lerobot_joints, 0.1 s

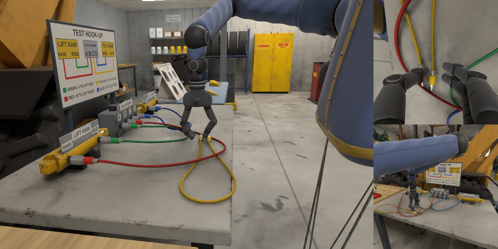R joints 109 40 -121 129 -67 0 167, 571 -189 43, -2 0 -100, 99 15 -2, 29, tips 0 -26 177, 15 25 178, -15 25 178. Torso joints 680. Base. Camera 331 758 354, 28 -92 -27, -96 -28 -2
{"j1.pos": 108.8, "j2.pos": 39.8, "j3.pos": -120.9, "j4.pos": 129.4, "j5.pos": -67.2, "j6.pos": 0.3, "j7.pos": 166.9, "grip.pos": 19, "thumb_x.pos": 0.0, "thumb_y.pos": -26.3, "thumb_z.pos": 176.6, "index_x.pos": 15.2, "index_y.pos": 24.8, "index_z.pos": 178.2, "middle_x.pos": -15.2, "middle_y.pos": 24.9, "middle_z.pos": 178.2, "t1.pos": 680.2, "forward.pos": 0.0, "left.pos": 0.0, "turn_left.pos": 0.0}

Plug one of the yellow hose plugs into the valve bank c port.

{"j1.pos": 107.2, "j2.pos": 39.4, "j3.pos": -121.3, "j4.pos": 129.0, "j5.pos": -66.3, "j6.pos": -1.5, "j7.pos": 166.9, "grip.pos": 19, "thumb_x.pos": 0.0, "thumb_y.pos": -25.6, "thumb_z.pos": 176.6, "index_x.pos": 15.2, "index_y.pos": 24.9, "index_z.pos": 178.1, "middle_x.pos": -15.2, "middle_y.pos": 25.0, "middle_z.pos": 178.1, "t1.pos": 679.4, "forward.pos": 0.0, "left.pos": 0.0, "turn_left.pos": 0.0}
